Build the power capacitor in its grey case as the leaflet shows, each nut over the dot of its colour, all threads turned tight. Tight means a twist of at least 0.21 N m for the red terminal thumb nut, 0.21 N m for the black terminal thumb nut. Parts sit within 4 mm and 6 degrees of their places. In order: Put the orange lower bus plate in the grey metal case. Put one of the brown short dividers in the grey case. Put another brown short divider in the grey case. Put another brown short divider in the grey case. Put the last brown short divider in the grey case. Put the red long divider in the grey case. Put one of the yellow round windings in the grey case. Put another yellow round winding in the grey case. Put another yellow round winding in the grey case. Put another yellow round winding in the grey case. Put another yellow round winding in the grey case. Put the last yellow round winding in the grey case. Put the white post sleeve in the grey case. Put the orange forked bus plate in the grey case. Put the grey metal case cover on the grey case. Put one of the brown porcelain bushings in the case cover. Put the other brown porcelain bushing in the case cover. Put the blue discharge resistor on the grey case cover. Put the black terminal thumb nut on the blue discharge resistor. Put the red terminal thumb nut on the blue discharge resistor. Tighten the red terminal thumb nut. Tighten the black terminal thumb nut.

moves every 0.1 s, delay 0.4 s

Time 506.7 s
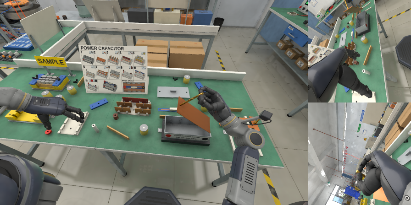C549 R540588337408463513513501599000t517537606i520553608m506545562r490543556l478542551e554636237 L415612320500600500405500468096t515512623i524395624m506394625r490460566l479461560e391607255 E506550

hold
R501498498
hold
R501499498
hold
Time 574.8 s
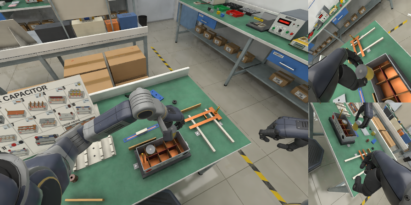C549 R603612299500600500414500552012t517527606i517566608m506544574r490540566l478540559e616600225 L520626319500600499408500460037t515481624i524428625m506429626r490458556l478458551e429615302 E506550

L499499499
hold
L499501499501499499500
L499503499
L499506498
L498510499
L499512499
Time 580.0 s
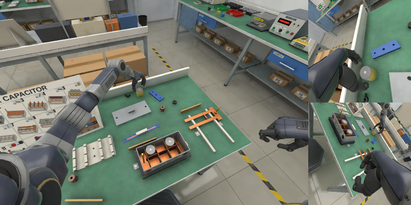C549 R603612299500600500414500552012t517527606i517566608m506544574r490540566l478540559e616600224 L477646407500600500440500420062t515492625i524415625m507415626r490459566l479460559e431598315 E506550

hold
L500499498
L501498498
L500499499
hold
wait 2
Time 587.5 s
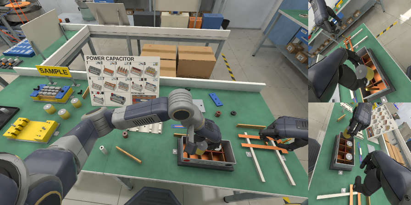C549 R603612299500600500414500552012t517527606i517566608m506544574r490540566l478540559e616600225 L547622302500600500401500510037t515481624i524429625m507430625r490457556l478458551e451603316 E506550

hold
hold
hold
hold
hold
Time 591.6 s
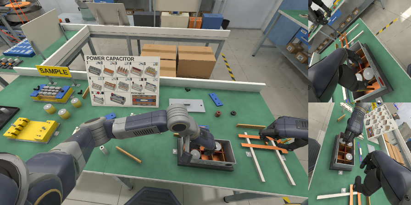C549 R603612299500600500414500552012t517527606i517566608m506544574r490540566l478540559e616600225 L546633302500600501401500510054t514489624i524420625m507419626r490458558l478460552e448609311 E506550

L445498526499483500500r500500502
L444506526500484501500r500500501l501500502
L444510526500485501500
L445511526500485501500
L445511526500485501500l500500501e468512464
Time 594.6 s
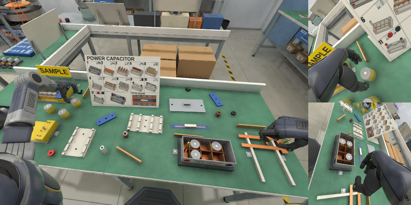C549 R603612299500600500414500552012t517527606i517566608m506544574r490540566l478540559e617600225 L381643383500600499489499401063t515492624i524415625m507415626r490460566l479461559e397603285 E506550

hold
hold
hold
L501500499
hold
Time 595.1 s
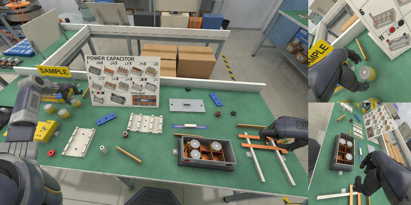C549 R603612299500600500414500552012t517527606i517566608m506544574r490540566l478540559e617600225 L381646384500600499489499401063t515492624i524415625m507415626r490460566l479461559e397604285 E506550

L501499499
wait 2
L500505498501500500500t500495500i500505500m500505500
L500510498
L499511498t500495500i500505500m500505500
L499509499t500496500i500505500m500505500
L500506499t500496500i500505500m500506500
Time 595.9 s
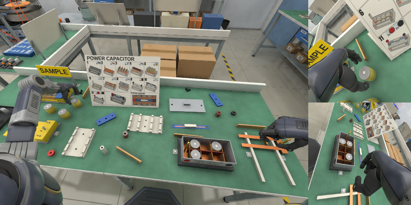C549 R603612299500600500414500552012t517527606i517566608m506544574r490540566l478540559e617600225 L381646384499600499489499401062t515492624i524415625m507415626r490460566l479461559e397604285 E506550

Lt500496500i500505500m500506500
Lt500496500i500505500m500506500
Lt500496500i500505500m500506500
Lt500496500i500505500m500506500
Lt500501500i500505500m500501500
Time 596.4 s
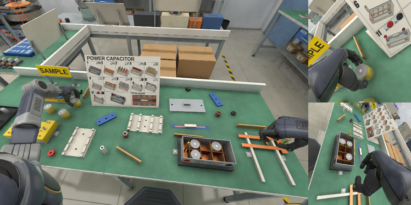C549 R603612299500600500414500552012t517527606i517566608m506544574r490540566l478540559e617600225 L381651383500600500489500401045t515485624i524424625m506425626r490460566l479461559e399606284 E506550

Lt500496500i500501500m500502499
Lt500488498i499503499m500505498r500499498l500500498
Lt501482497i499505499m500507498r500500497l501500497
Lt501487498i499505499m500506498
Lt501487498i500507499m500508498r500500497l501499497
Lt501487498r500500497
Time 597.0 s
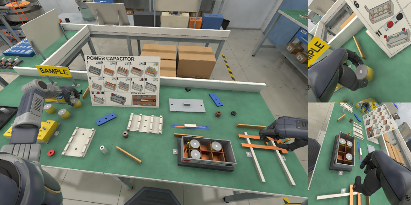C549 R603612299500600500414500552012t517527606i517566608m506544574r490540566l478540559e617600225 L381651383499600500489500401039t515483625i524429626m506429626r490460566l479461559e398606284 E506550

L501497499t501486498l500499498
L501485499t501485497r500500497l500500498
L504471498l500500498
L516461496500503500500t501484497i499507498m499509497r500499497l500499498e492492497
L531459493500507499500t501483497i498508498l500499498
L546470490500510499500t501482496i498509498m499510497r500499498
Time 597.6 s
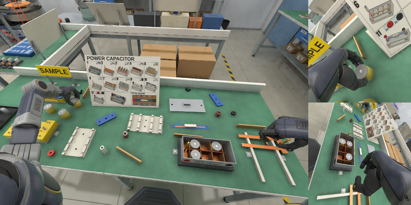C549 R603612299500600500414500552012t517527606i517566608m506544574r490540566l478540559e617600225 L381650383500600500489500401037t516481625i524429625m507430626r490460561l479460554e398605284 E506550

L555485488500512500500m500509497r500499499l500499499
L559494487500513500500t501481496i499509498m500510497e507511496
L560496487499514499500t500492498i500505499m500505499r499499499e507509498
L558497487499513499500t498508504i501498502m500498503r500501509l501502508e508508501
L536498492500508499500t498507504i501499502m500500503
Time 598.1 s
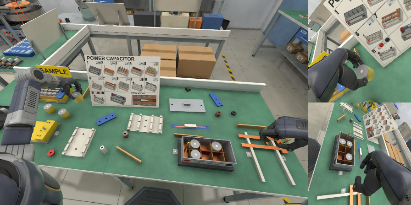C549 R603612299500600500414500552012t517527606i517566608m506544574r490540566l478540559e617600225 L397633380500600501478501402023t516472623i523434624m506435624r490459557l478459552e397606282 E506550

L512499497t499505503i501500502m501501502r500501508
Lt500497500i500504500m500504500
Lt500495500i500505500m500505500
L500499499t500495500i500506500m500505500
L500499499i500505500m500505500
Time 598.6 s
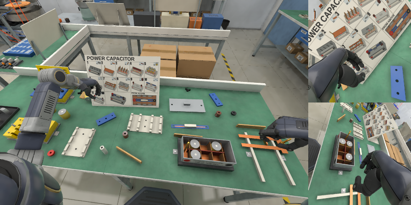C549 R603612299500600500414500552012t517527606i517566608m506544574r490540566l478540559e617600225 L422631375500600500459500409016t515469624i524437625m506439625r490460565l479461558e400609281 E506550

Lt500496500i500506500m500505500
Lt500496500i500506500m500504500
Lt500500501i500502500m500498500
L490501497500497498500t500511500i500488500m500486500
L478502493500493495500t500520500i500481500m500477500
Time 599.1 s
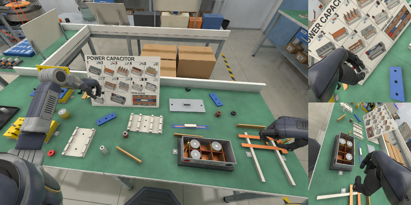C549 R603612299500600500414500552012t517527606i517566608m506544574r490540566l478540559e617600225 L423631375500600500459500409003t515463624i524444626m506446625r490460566l479460559e400609281 E506550

L464503490499489491500t500526500i501473500m500478500
L452505488499485489500t500524500i500475500m500476500
L449507496499481486500
L452508508498479484500e495494501
L463507525498479484500e495487516
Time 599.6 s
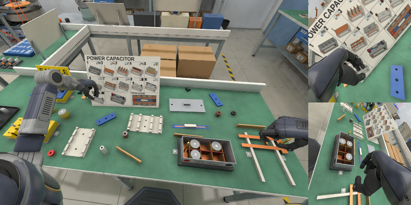C549 R603612299500600500414500552012t517527606i517566608m506544574r490540566l478540559e617600225 L417632373506600500466502406026t515474625i524434626m506432626r490460566l479460559e399611277 E506550

L477507541499479485500e500484529
L488510547499481486500e505483535
L493513545499483488500e508483535
L497516532500488493500
L499518515
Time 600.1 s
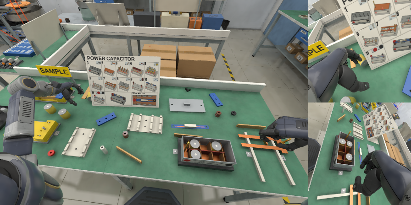C549 R603612299500600500414500552012t517527606i517566608m506544574r490540566l478540559e617600225 L394636379533594504503503400066t515494625i524413626m506413625r490460566l479460559e399607282 E506550

L500514503
L501506500
hold
L501499499500500500500
hold
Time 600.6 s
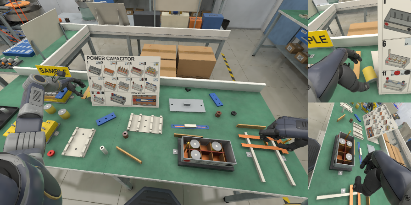C549 R603612299500600500414500552012t517527606i517566608m506544574r490540566l478540559e617600225 L391644396546588511524500403066t515494625i524413626m506413625r490460566l479460559e402602293 E506550

L500499499
L502503500
L505507500
L506510500
L507510500500501500500
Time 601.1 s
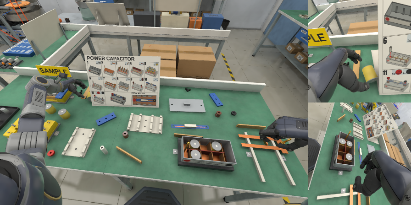C549 R603612299500600500414500552012t517527606i517566608m506544574r490540566l478540559e617600225 L391645396546588511524500403066t515494625i524413626m506413625r490460566l479460559e402603293 E506550

L507511500
L506510501
L504507500
hold
hold
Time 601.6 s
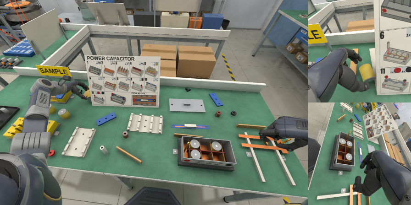C549 R603612299500600500414500552012t517527606i517566608m506544574r490540566l478540559e617600225 L395650397546588511524500403066t515494625i524413626m506413625r490460566l479460559e404604294 E506550

hold
L500499499
L501500499t500496500i500503500m500505500
L502502500
L503505500t500496500i500503500m500505500
L503506500t500496500i500504500m500505500
L503505500t500496500m500505500
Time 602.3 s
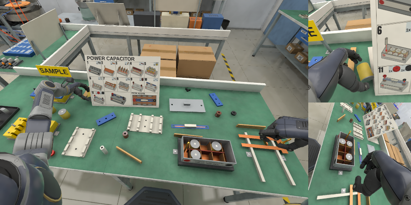C549 R603612299500600500414500552012t517527606i517566608m506544574r490540566l478540559e617600225 L396652397546588511524500403066t515494625i524413626m506413625r490460566l479460559e405605294 E506550

Li500504500m500505500
L501500499t500496500i500505500m500505500
Lt500496500i500505500m500505500
Lt500496500i500506500m500502500
Lt500501500i500507500m500500499
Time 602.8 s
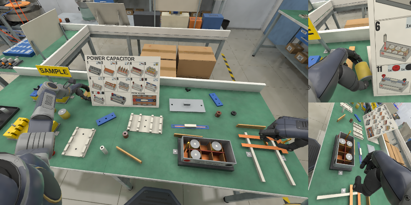C549 R603612299500600500414500552012t517527606i517566608m506544574r490540566l478540559e617600225 L397655398546588511524500403053t515488625i524419626m506421626r490460566l479460559e406606294 E506550

Lt500497499i500502499m500502499
Lt500489499i499505499m500506499r500500498l500500499
Lt501479497i499507498m500509498r500500497l500500497
Lt502477496i499510498m500510497
Li499511498m500511497r500500497
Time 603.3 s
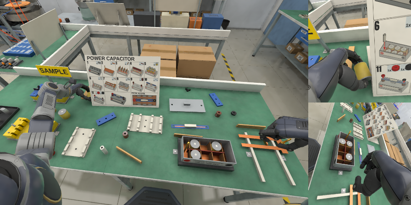C549 R603612299500600500414500552012t517527606i517566608m506544574r490540566l478540559e617600225 L397655398546588511524500403048t515487625i524425626m506424625r490460566l479460559e406606294 E506550

Lr500500497l501499498
Ll501499498
L498498499r500500497l501499498
L494495499l500500498
L490492498r500499497l500500498
L488490498
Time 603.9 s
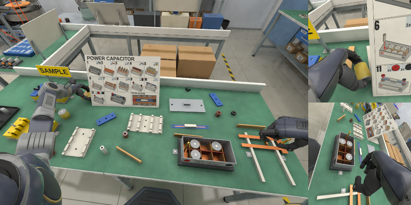C549 R603612299500600500414500552012t517527606i517566608m506544574r490540566l478540559e617600225 L397655398546588511524500403045t515485624i524425625m507425625r490460561l479460555e406606294 E506550

L488490495r500499498l500499498
L490490487
L492489480
L494489476r500499499
L496490475501501500500e493510477
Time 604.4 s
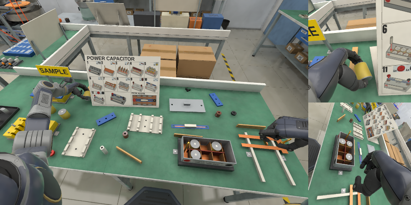C549 R603612299500600500414500552012t517527606i517566608m506544574r490540566l478540559e617600225 L392652397546588511524500403045t515485624i524425625m507425625r490459558l479459552e404604295 E506550

L499492476501504501500
L502494479502510502500
L503495485503520504500
L504497488505527506500r499499499
L505497489506530507500
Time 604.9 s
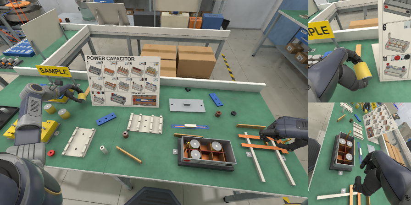C549 R603612299500600500414500552012t517527606i517566608m506544574r490540566l478540559e617600225 L389647386545588511523501403045t515485624i524425625m507425625r490458556l478459551e401608285 E506550

L505498489506530507500
L506498489506530507500
L508499488506530508500
L508498488506531508500
L508498488506531507500
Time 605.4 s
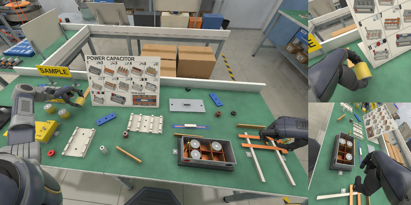C549 R603612299500600500414500552012t517527606i517566608m506544574r490540566l478540559e617600225 L391646378537593499473510404045t515485624i524425625m507425625r490457556l478458551e399604286 E506550

L508499488506530507500
L508499487506530507500
L507498487505530507500
L507499488505530508500
L507501488506530508500e501492507
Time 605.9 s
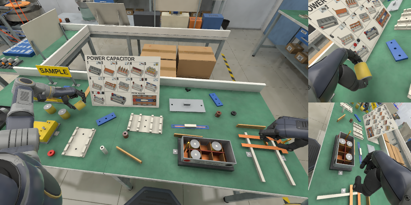C549 R603612299500600500414500552012t517527606i517566608m506544574r490540566l478540559e617600225 L394646372522597494428512432045t515485624i524425625m507425625r490457556l478458551e398598293 E506550

L507502489506528507500
L505504490504522505500
L504508492502515503500
L503512495501507501500
L502512497
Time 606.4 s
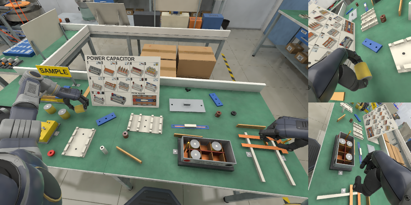C549 R603612299500600500414500552012t517527606i517566608m506544574r490540566l478540559e617600225 L398647366505600497401504483045t515485624i524425625m507425625r490457556l478458551e399593298 E506550

L501507498
L500501499
hold
hold
L500501499
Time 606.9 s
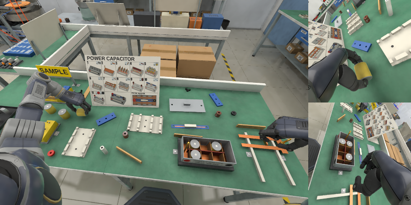C549 R603612299500600500414500552012t517527606i517566608m506544574r490540566l478540559e617600225 L399652363500600500400500502045t515485624i524425625m507425625r490457556l478458551e401594299 E506550

L500504499
L500505499
L500504499
L500502499
L501500499
Lm499512496
